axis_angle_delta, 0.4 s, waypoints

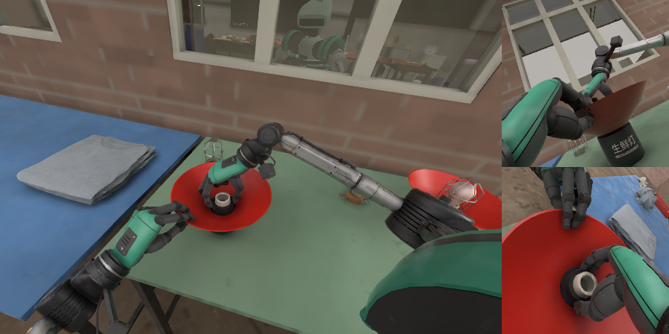R 495 -210 91, -1 0 -100, 47 88 0, 48, tips 9 15 124, 25 78 125, 8 79 125, -10 43 56, -22 42 51. L 458 -106 116, 29 -88 -38, -21 33 -92, 0, tips 15 -42 123, 24 -51 125, 6 -54 124, -10 -43 56, -22 -42 51. Base. Head -32 28. Camera 152 -48 488, 66 -46 -59, -52 -85 9

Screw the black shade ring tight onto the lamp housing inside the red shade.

right position: 0.0 0.0 0.0; rotation: -0.02 0.07 -1.00 4.8; gripper: 3.4; thumb: 1.6 4.9 -2.0; index: -0.4 -2.4 -0.6; middle: -0.2 -2.6 -0.9; ring: 0.0 0.0 0.0; little: 0.0 0.0 0.0
left position: 0.1 0.0 0.0; rotation: -0.92 -0.35 -0.17 0.4; thumb: 0.8 -3.7 -2.2; index: -0.8 2.6 -1.6; middle: -0.2 2.1 -1.4; ring: 0.0 0.0 0.0; little: 0.0 0.0 0.0
base: 0.0 0.0 0.0
head: 0.1 0.0
